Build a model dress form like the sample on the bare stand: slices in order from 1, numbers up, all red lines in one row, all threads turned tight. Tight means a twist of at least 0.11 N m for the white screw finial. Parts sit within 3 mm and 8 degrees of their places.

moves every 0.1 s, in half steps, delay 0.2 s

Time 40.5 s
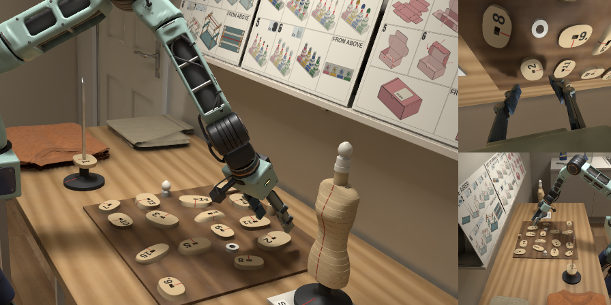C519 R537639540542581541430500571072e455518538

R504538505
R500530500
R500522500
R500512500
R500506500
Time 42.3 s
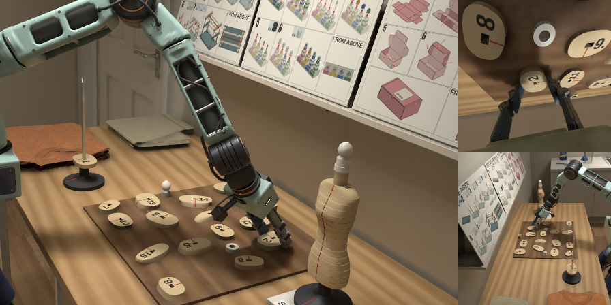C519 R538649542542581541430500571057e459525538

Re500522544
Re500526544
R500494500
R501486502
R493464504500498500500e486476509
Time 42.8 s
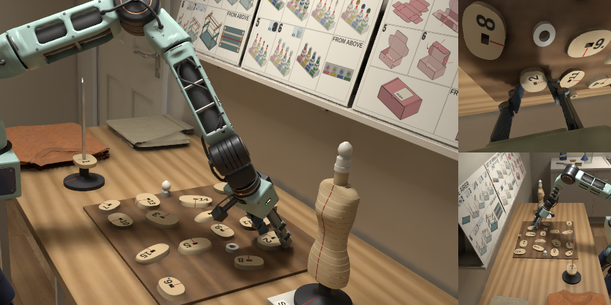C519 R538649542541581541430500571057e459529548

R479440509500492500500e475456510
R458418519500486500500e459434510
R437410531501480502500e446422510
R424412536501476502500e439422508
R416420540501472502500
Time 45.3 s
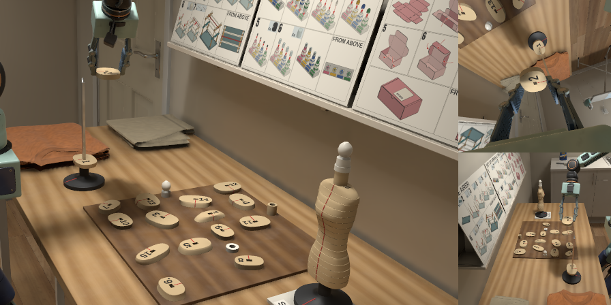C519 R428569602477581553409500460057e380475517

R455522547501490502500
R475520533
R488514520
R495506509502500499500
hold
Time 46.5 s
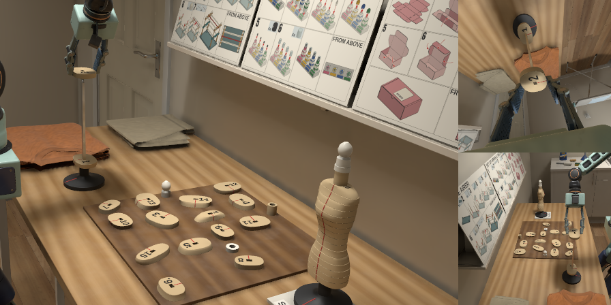C519 R414575615471581551413500450057e383475524

R500512500
R500510500
R500510500
R500510500
R500512500
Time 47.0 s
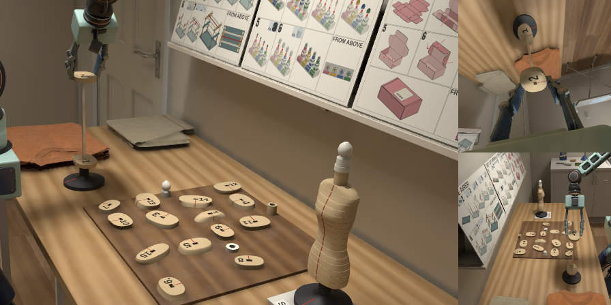C519 R414578616471581551413500450057e383475526

R500510500
R500508500
hold
R502502499
hold
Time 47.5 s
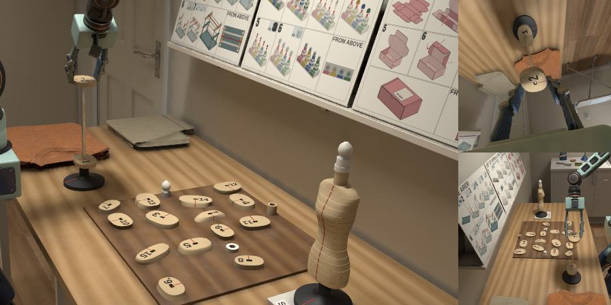C519 R414580615471581551414500450057e384475527

hold
R502508499
R500520500
R500546500
R500572500
R501590502
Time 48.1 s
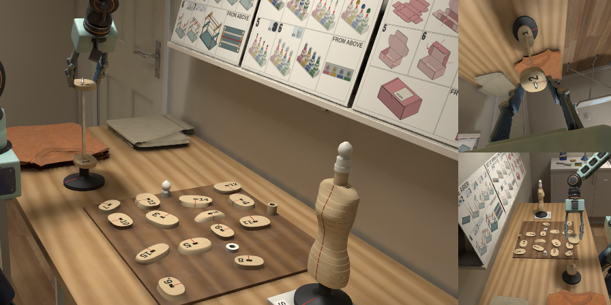C519 R414585615470581551414500450057e385475531

R500598500e529520590
R500600500e532528596
R500598500e538534593
R500594500e541542588
R500588500
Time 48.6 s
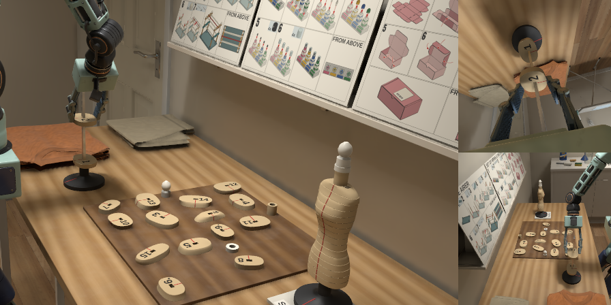C519 R414612615470581551414500450057e394481555

R500576500
R500560500
R500544500
R500530500
R500516500
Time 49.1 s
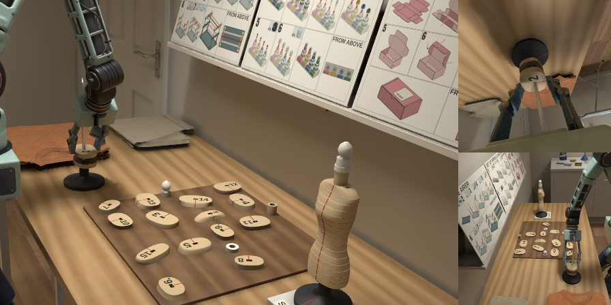C519 R414631615470581551413500450057e404492572

R500506500
hold
hold
R500502500500500500515
hold
hold
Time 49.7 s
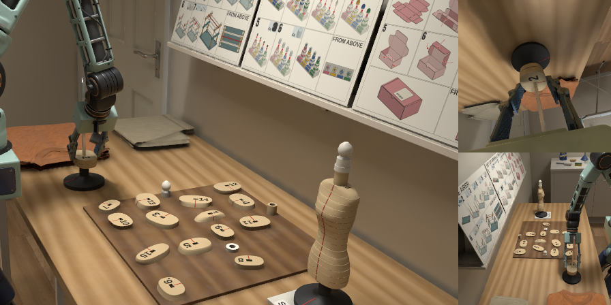C519 R414633615470581551413500450058e405494573

hold
hold
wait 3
R502496499
R505490493
R518476478498498501500
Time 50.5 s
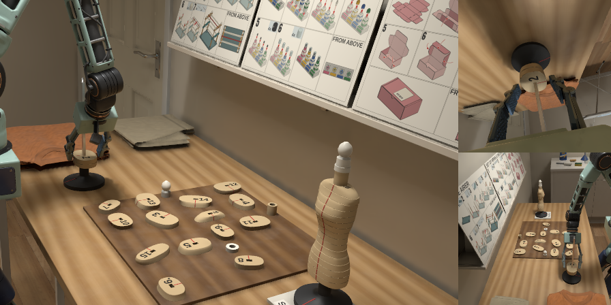C519 R414633615470581551413500450073e405493573

R535466461498494501500
R556466442500488500500
R573472428500482500500e530500480
R585486420498480501500e545516495
R591498418497478500500e561528502
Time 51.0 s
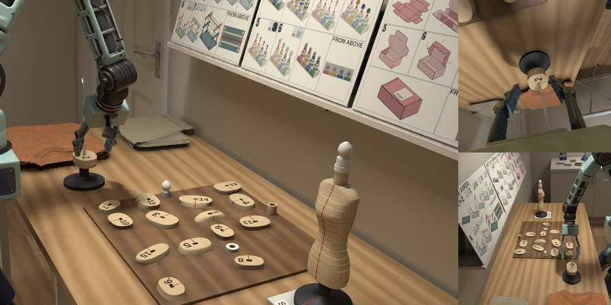C519 R426625603466581548418500443073e409490566

R591510418500476500500e572540506
R590518421500476500500
R590526421500478500500
R589528425500480500500
R589530425500482500500
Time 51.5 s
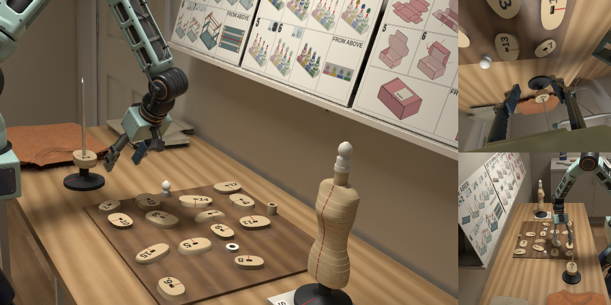C519 R450628580457581540432500427073e428501566

R582530430500486500500
R573528438500492500500e560556485
R564524448500496500500
R548518461499498498500
R533514473
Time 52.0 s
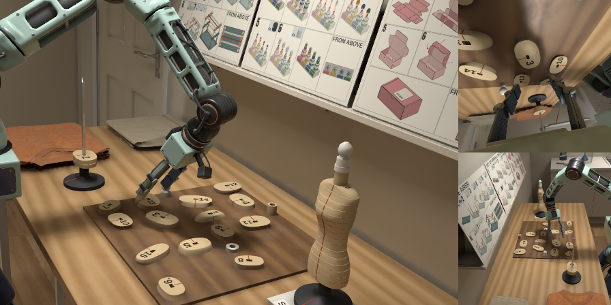C519 R471635562451580535441499419073e447517561

R517508486
R507504496
R503500500
hold
R500500500
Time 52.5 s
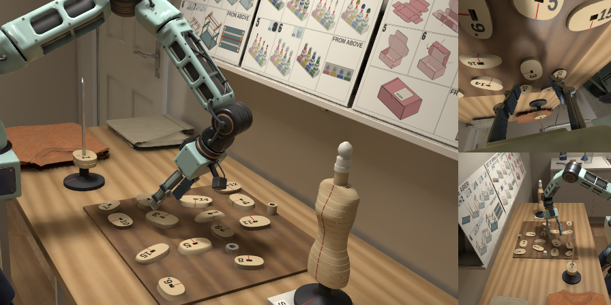C519 R476637558452580534441499419073e450521558

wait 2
R497502503500498500500
R491506505
R488520507
R488534507502500499500
R494540505
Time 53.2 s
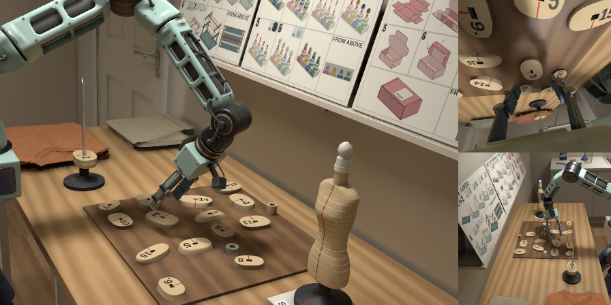C519 R475638559452581534442499419073e450521559

R497538503
R500532500
R500524500
R500512500
R500506500
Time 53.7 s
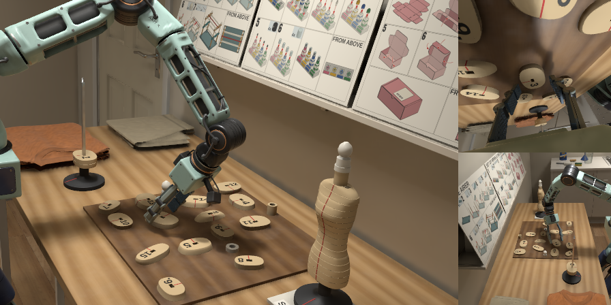C519 R474648560452580535442500419073e453527559

hold
hold
R500500500500498500480
hold
R500500500500500500500
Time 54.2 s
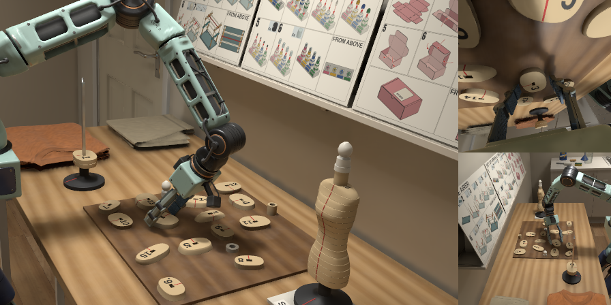C519 R474649560452581534442500419073e453527559

hold
hold
hold
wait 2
R500494500
R497484500500496500500
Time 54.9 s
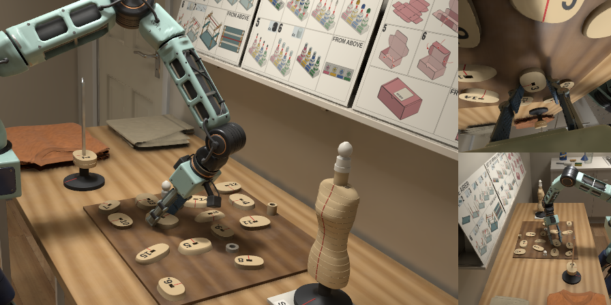C519 R474649560452581534442500418057e453527559

R491458502498482501500e480478516
R485430507498466501500e466464525
R479410512500452500500e453452528
R471402516500444500500
R468402518500440503500
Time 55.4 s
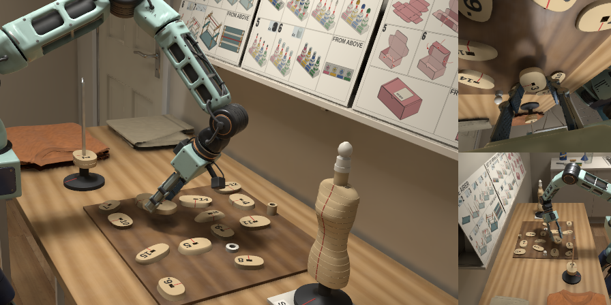C519 R471635561446581522463500407057e446519564

R465404523500438503500
R462408526500436503500
R459412529498436501500
R457414530498436501500
R454416532498436501500e425458512
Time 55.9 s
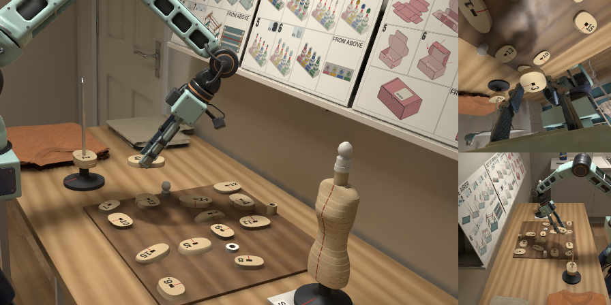C519 R461609567443581488520500402057e428503569

R454422535500438503500e427462508
R452424539500436503500
R452430539498436501500
R449434542498436501500
R447440546498436501500
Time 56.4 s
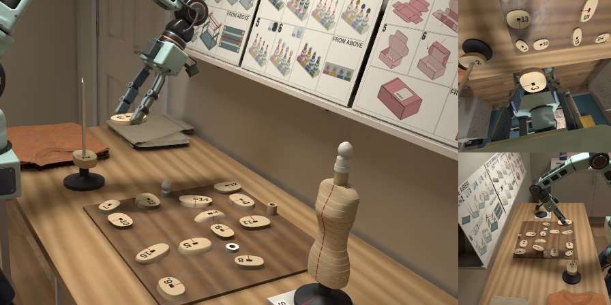C519 R448588577460581457573500432057e407492569

R446444547498436501500
R445450550498436501500
R442456555498436501500
R440464559500436500500
R441474564501436502500
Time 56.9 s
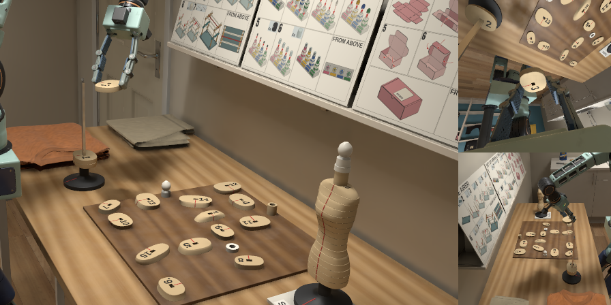C519 R433573591493581441599500487057e391485565

R441486567500438503500
R442498571498442501500
R448512569500454500500
R456522559500466500500
R470524545501480502500e480514526
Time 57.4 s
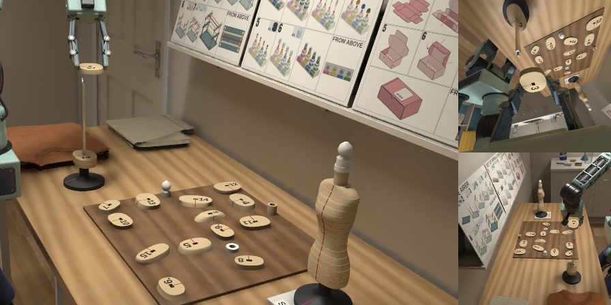C519 R418570610525580446591500541057e382485566

R480522532501492502500
R490514516
R498506507502498499500
R500502503
hold
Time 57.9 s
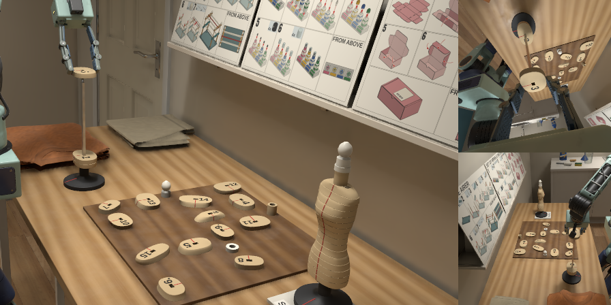C519 R413575618530581449586500550057e379488572

hold
hold
R499502498
R499506498
R500508500
R500510500
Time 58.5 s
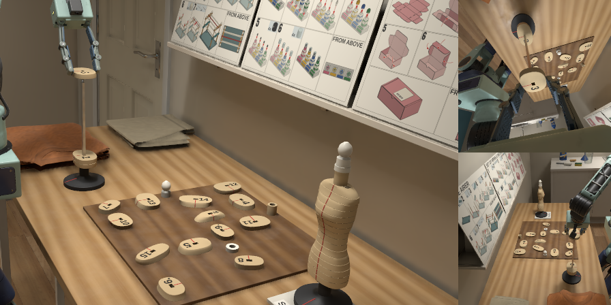C519 R413575618530581449586500551057e379488572

R500510500
R500510500
R500510500
R500510500
R500510500
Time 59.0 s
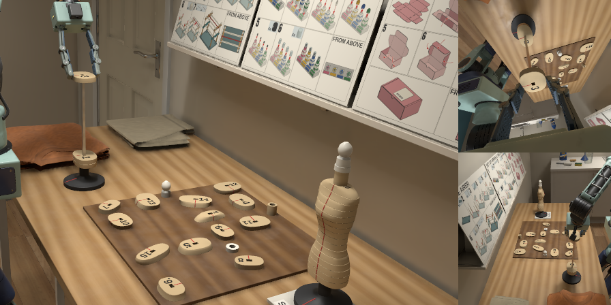C519 R412578618530581449586500551057e379488572

R500512500
R500508500
R500504500
hold
R502500499498502501500
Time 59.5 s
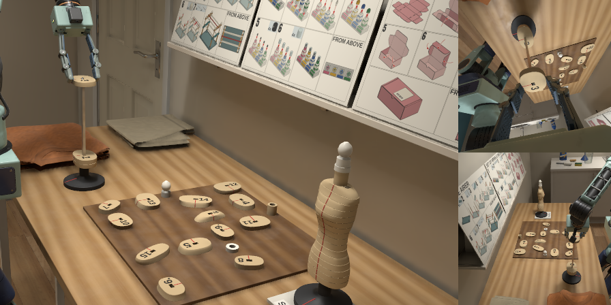C519 R412580618530581449586500551057e379489573

R502500499
R502500499500500500500
hold
hold
R500506500
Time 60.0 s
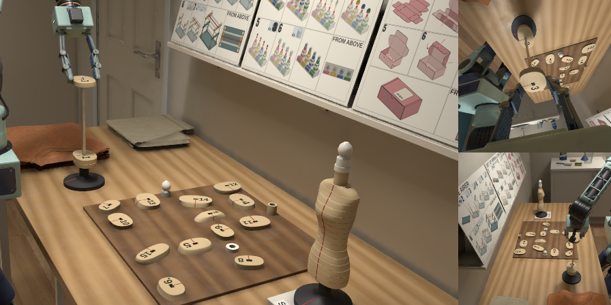C519 R413580618529581449586500550057e379489573

R500518500
R500544500
R500568500
R500586500
R500592500
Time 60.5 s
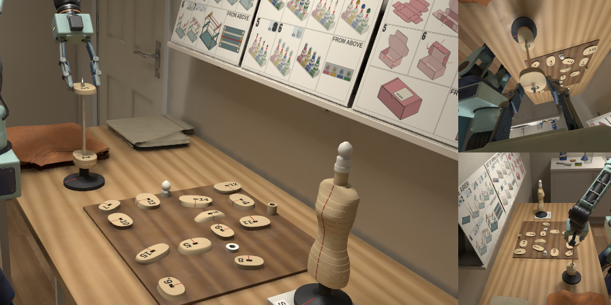C519 R413590618530580449586500550057e379491577

R500594500
R500594500
R500590500e493536539
R499582498
R499570498
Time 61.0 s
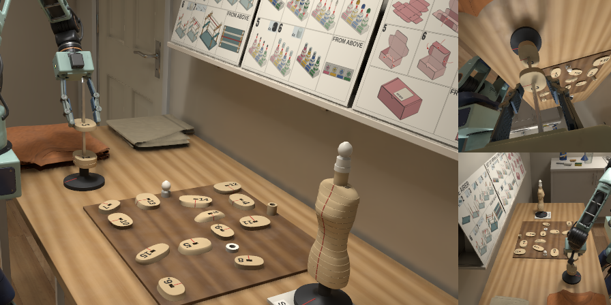C519 R413615618529580448587501550057e379501588

R500558500
R500542500
R500528500
R500516500
hold
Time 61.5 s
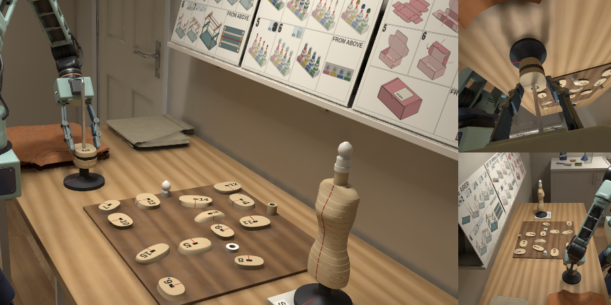C519 R412630618529581449587500550057e379508595

hold
R500500500
hold
hold
R500500500500500500516
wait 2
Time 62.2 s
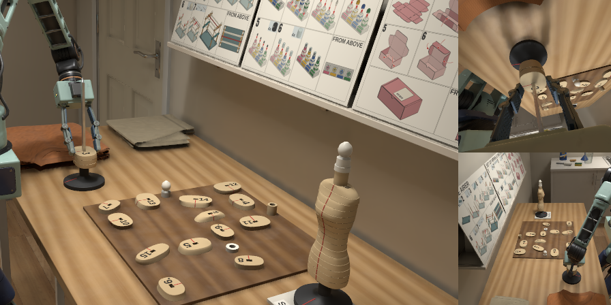C519 R412630618529581449587500550058e380508595

hold
hold
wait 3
R497494503
R495482507
R492454512
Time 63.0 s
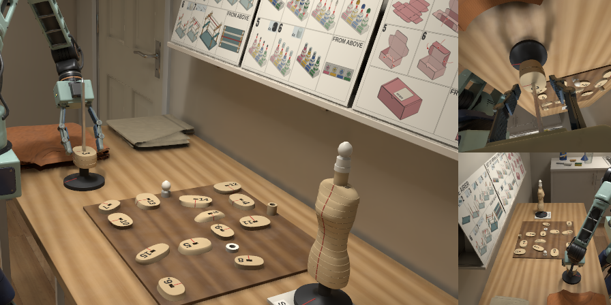C519 R412630618529581449587500550073e379508595

R488426517
R487402516
R488386507499500498500
R500384490
R513386474496500498500
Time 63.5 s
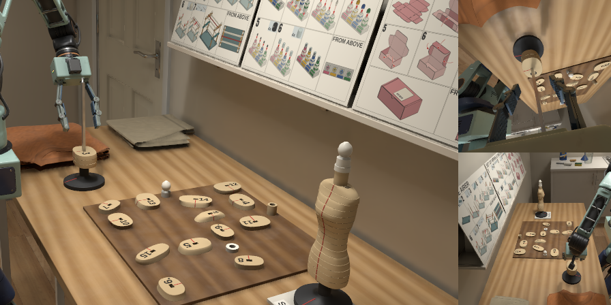C519 R409608621530581449586500550073e378499587

R530404458493500498500
R547424446493498498500
R568450442495498497500
R585472443493500495500e514482470
R599500453492500496500
